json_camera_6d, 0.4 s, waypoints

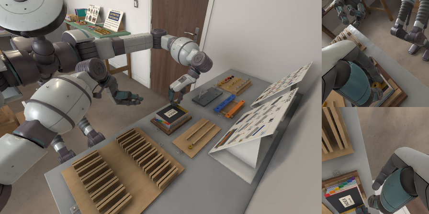R -111 -32 745, 90 19 39, -43 38 82, 4, tips 21 41 153, 24 76 154, 9 54 93. L 86 -30 872, -5 79 61, 87 -26 41, 8, tips 21 -41 153, 33 -70 154, 9 -70 155. Base. Camera 584, 6 -78 -62
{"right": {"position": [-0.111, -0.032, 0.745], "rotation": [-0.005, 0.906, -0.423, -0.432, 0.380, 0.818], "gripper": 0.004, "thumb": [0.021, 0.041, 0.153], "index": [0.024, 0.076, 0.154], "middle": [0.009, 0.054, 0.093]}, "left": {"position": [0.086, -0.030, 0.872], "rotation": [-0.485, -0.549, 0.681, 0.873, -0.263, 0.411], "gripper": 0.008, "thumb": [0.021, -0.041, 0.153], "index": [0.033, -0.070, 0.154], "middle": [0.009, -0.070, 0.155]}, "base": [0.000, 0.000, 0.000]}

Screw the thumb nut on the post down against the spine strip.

{"right": {"position": [-0.111, -0.032, 0.745], "rotation": [-0.004, 0.906, -0.423, -0.432, 0.380, 0.818], "gripper": 0.004, "thumb": [0.021, 0.041, 0.153], "index": [0.024, 0.076, 0.154], "middle": [0.009, 0.054, 0.093]}, "left": {"position": [0.086, -0.030, 0.870], "rotation": [0.192, -0.596, 0.780, 0.980, 0.161, -0.118], "gripper": 0.000, "thumb": [0.021, -0.053, 0.149], "index": [0.032, -0.065, 0.152], "middle": [0.009, -0.065, 0.153]}, "base": [0.000, 0.000, 0.000]}
